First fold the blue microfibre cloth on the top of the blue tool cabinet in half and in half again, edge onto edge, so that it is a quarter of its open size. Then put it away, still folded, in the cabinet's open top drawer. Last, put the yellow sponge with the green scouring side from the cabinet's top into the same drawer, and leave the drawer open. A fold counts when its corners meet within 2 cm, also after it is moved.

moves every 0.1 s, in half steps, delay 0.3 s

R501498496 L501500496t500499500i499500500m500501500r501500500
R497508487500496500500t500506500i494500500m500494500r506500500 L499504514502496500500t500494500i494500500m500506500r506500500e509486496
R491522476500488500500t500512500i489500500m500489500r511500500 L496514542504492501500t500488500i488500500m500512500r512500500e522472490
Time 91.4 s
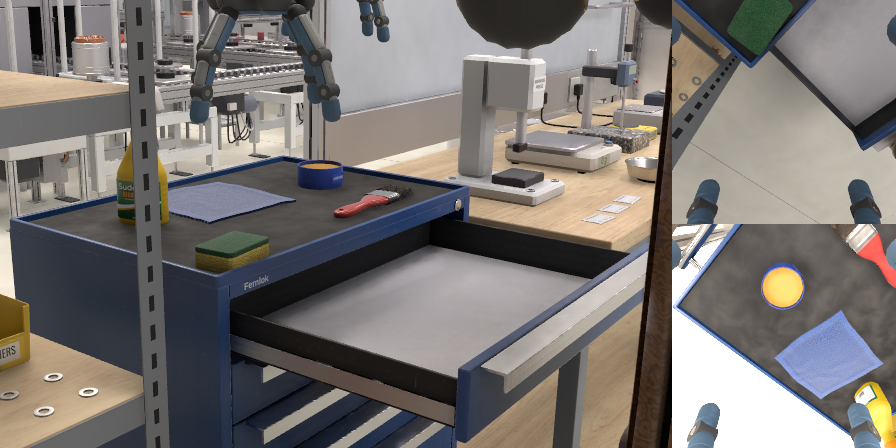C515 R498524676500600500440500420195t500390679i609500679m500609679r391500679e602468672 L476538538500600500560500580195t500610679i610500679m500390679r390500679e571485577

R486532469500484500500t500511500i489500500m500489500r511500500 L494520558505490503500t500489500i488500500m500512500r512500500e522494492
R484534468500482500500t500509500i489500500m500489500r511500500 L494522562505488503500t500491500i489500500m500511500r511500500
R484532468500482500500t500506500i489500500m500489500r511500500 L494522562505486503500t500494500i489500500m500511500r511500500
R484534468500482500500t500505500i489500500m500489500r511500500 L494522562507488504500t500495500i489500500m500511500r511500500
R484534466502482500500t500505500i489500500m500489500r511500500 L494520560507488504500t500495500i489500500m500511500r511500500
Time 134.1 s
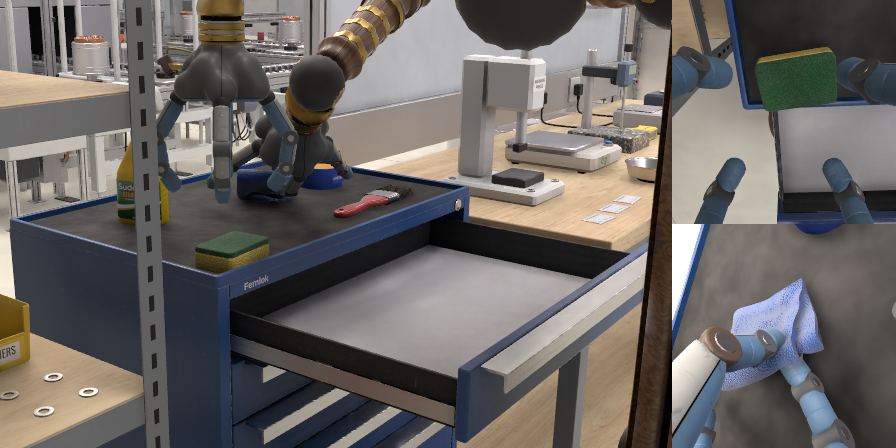C515 R476585634476567571522574437004t500487680i623500675m496510678r384500677e551490656 L462566549500600499490501600114t500567679i567500679m500433679r433500679e562496579

hold
hold
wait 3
R502498500
hold
hold
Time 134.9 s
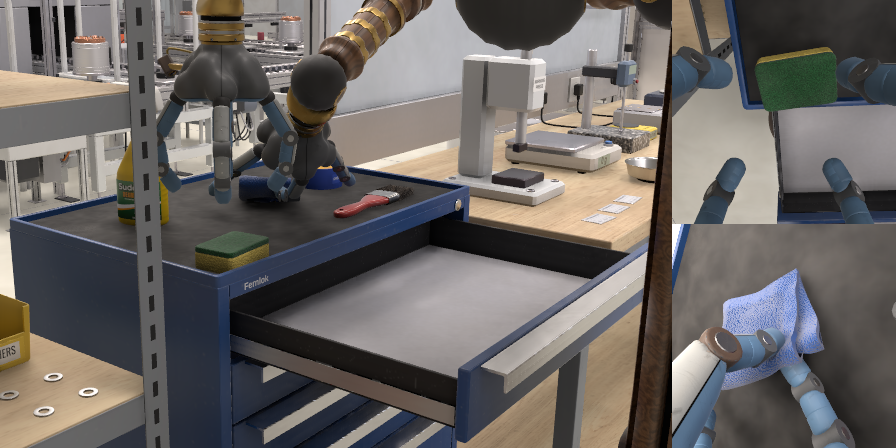C515 R477587631477570568523572434004t500487680i623500675m496510678r384500677e551492657 L462566549500600499490501600114t500567679i567500679m500433679r433500679e562496579

hold
R496474511
R489450526
R487444534502502500500e522458511
R486448540e521460508
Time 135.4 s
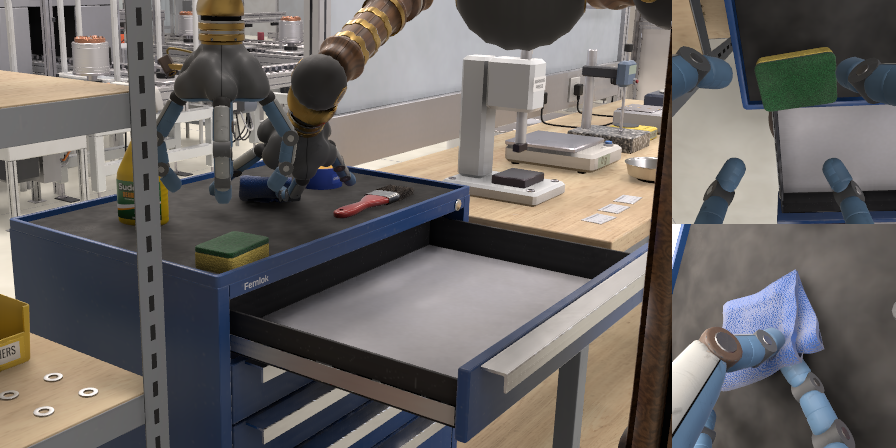C515 R477586632477570568523572434004t500487680i623500675m496510678r384500677e551492657 L462566549500600499490501600114t500567679i567500679m500433679r433500679e562496579

R483450545
R481452551502500502500
R482458558
R479462561
R479476563504500501500
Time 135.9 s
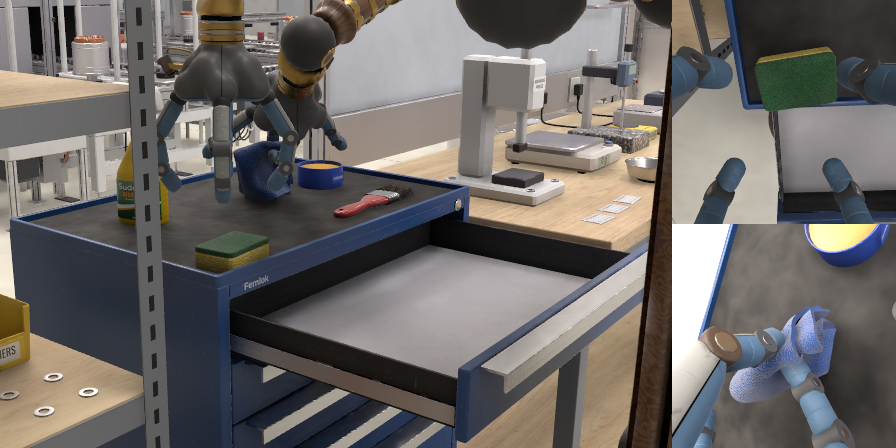C515 R473572644478569569522572434004t500487680i623500675m496510678r384500677e558482659 L462566549500600499490501600114t500567679i567500679m500433679r433500679e562496579

R479490561e511492504
R480496559e513500507
R480498559e513510509
R480500559504500503500e507508506
R481500555e505510505
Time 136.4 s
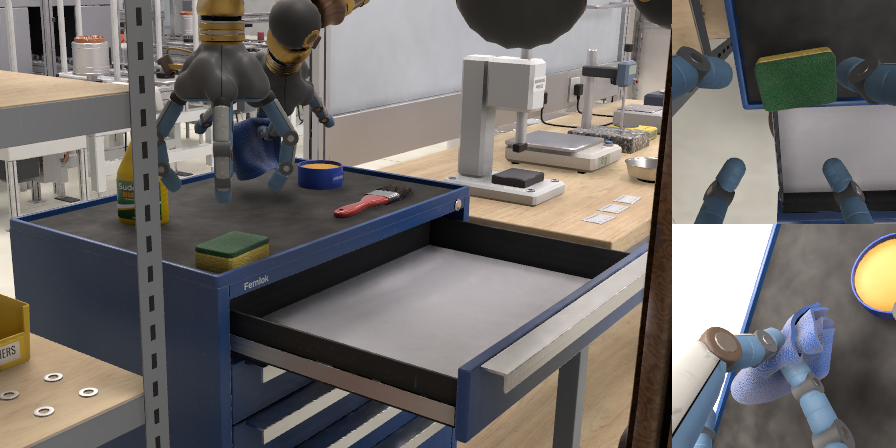C515 R467566663477568570521573436004t500487680i623500675m496510678r384500677e564477662 L462566549500600499490501600114t500567679i567500679m500433679r433500679e562496579

R490500531
R498500508
hold
hold
hold
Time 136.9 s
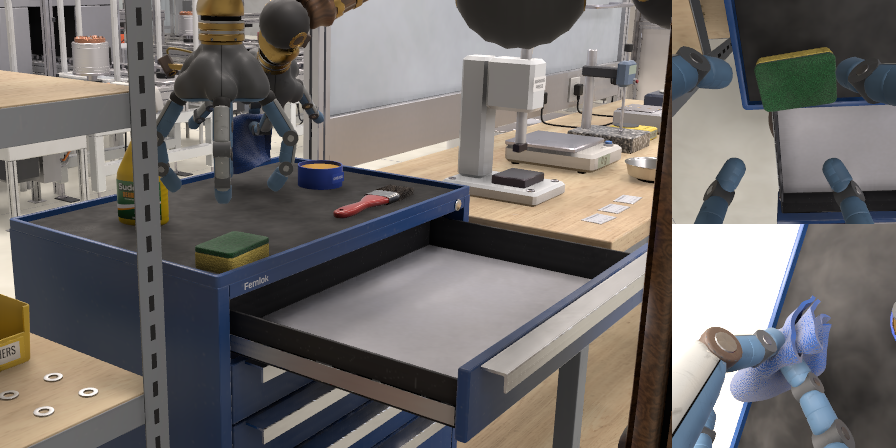C515 R462566676477567571521574436004t500487680i623500675m496510678r384500677e567478664 L462566549500600499490501600114t500567679i567500679m500433679r433500679e562496579

hold
hold
hold
R506510481512500502500
R511522466521498506500
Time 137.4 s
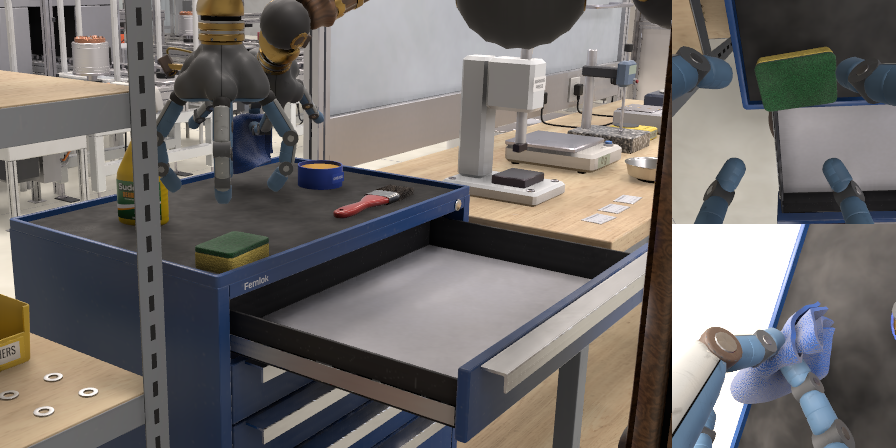C515 R462566676477567571521574437004t500487680i623500675m496510678r384500677e567478664 L462566549500600499490501600114t500567679i567500679m500433679r433500679e562496579

R511524455521498506500
R513520454515500505500
R516514450509500504500
R517510448506500501500
R519508449e476508487
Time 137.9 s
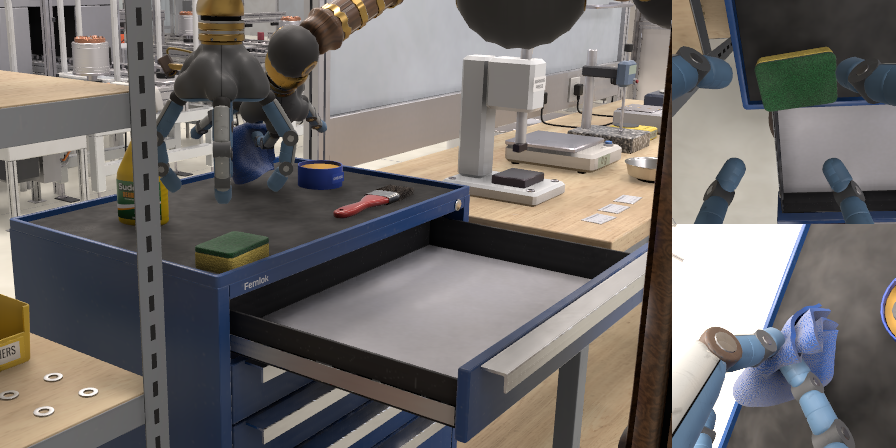C515 R464570669473556578518583447003t500487680i623500675m496510678r384500677e563481662 L462566549500600499490501600114t500567679i567500679m500433679r433500679e562496579

R517510448502502500500
R517510448
R517512448
R516512450
R516514450
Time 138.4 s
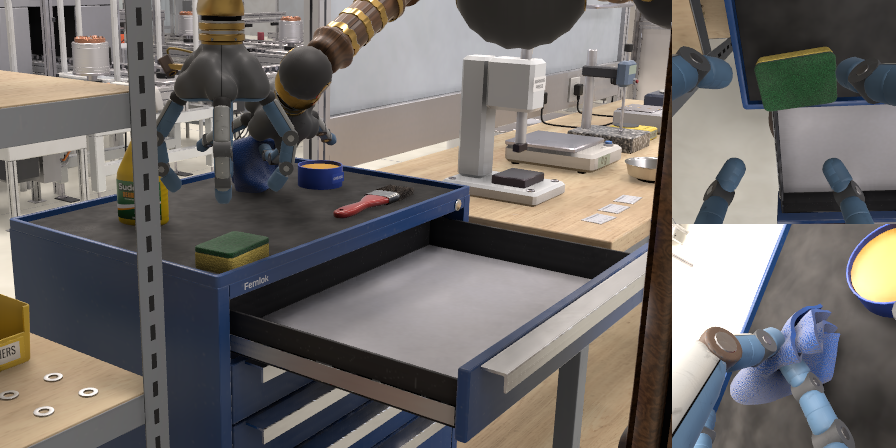C515 R469574656473553580517585450003t500487680i623500675m496510678r384500677e556484659 L462566549500600499490501600114t500567679i567500679m500433679r433500679e562496579

R516516450496500497500
R516518450495500497500
R515520454493500496500e486516491
R515522454491500496500
R513520458489500496500
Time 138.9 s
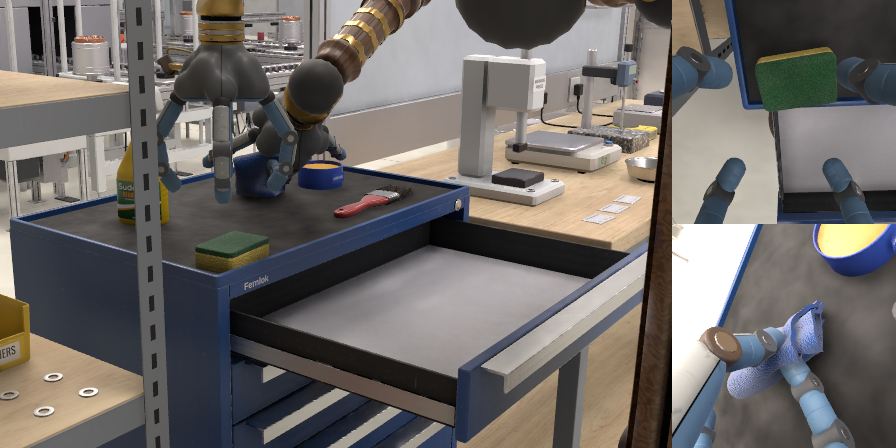C515 R474578643473555579517584448003t500487680i623500675m496510678r384500677e551490656 L462566549500600499490501600114t500567679i567500679m500433679r433500679e562496579

R511518464485500495500
R511516467483500494500
R510516471483500494500
R506510481
hold
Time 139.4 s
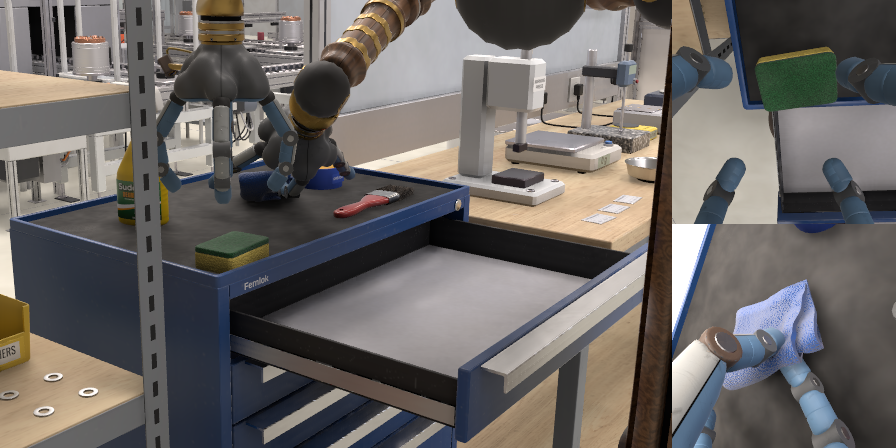C515 R477585631475564573521577439003t500487680i623500675m496510678r384500677e549494655 L462566549500600499490501600114t500567679i567500679m500433679r433500679e562496579

hold
hold
R500498498498500500500
R501496496500500500500
R501488496510502502500
R499480496517500506500
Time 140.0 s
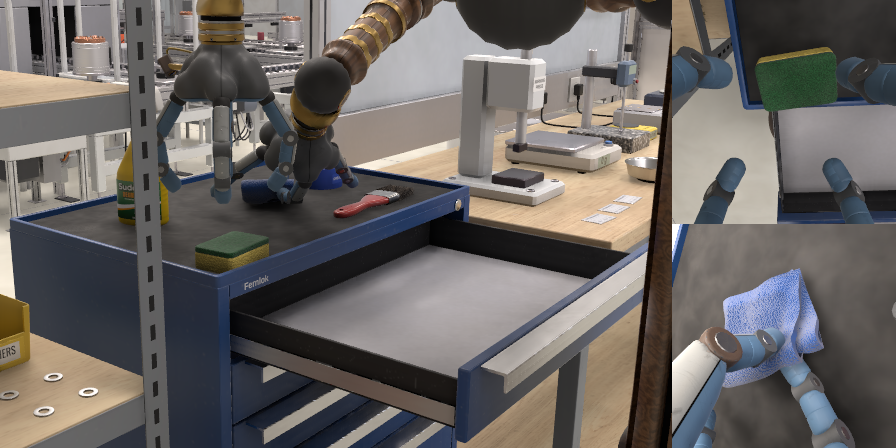C515 R478587628477569569522572435004t500487680i623500675m496510678r384500677e551496656 L462566549500600499490501600114t500567679i567500679m500433679r433500679e562496579

R497478495519494508500
R495480497519490508500
R492488500513482505500
R488494498506474501500
R489500492495482497500e514478509
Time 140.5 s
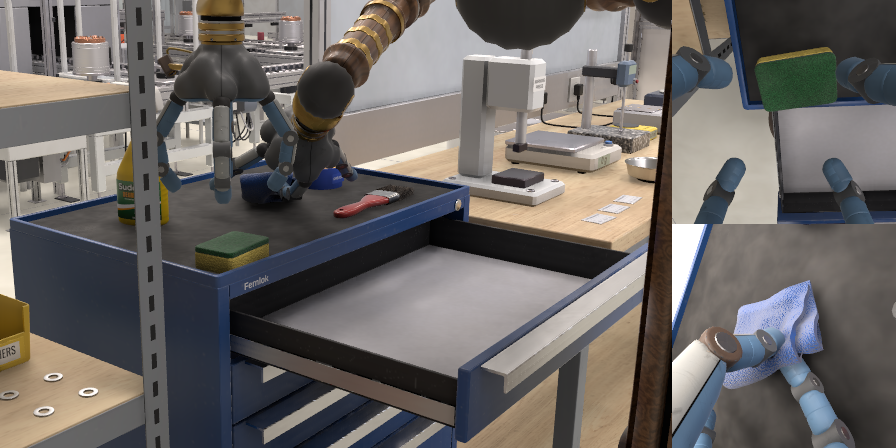C515 R478583628473561574521579442003t500487680i623500675m496510678r384500677e547495654 L462566549500600499490501600114t500567679i567500679m500433679r433500679e562496579

R491506482485494493500
R494510478483498493500
R496514479485500493500
R500516480489500494500
R502514480491500494500m504459466
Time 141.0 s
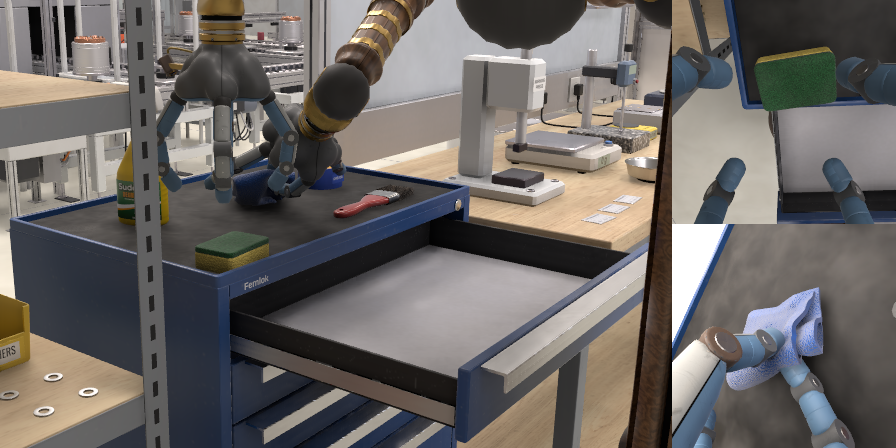C515 R475583627463561570529579446003t500487680i623500675m496510678r384500677e549490655 L462566549500600499490501600114t500567679i567500679m500433679r433500679e562496579

R503508486495500497500
hold
hold
hold
R500496498t500532477m504460467r499500499
